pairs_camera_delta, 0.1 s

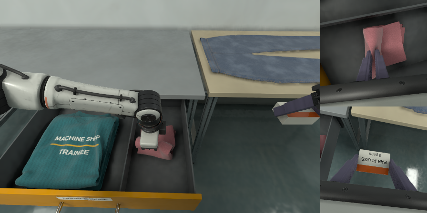R 359 13 415, 0 25 97, 100 0 0, 78. L -25 137 591, 1 54 84, 7 -84 53, 9. Base. Head 0 46. Camera 612, 0 -70 -72

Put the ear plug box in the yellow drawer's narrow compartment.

R: position x=+0 y=+0 z=+0 grip=-4 | L: position x=-2 y=+16 z=+2 rotation rx=-0.1 ry=+0.8 rz=+0.7 grip=-4 | base forward=+0 left=+0 turn_left=+0.0 | head pan=-0.1 tilt=+0.0
